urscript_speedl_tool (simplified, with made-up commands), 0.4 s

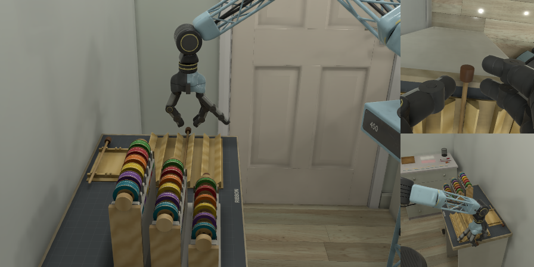R -39 685 1479, 0 100 0, 100 0 3, 29, tips 0 -26 175, 30 26 178, 0 26 178, -30 124 157. Base. Camera 727, 0 44 90, 100 0 0

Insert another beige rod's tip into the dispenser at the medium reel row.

speedl(in_tool([-0.004, -0.002, 0.043, 0.00, 0.00, 0.02]), a=5)
rq_move(205)
set_thumb([0.000, -0.003, 0.002])
set_index([0.000, 0.000, 0.000])
set_middle([0.000, 0.000, 0.000])
set_ring([0.000, 0.000, 0.000])
set_base([0.000, 0.000, 0.000])
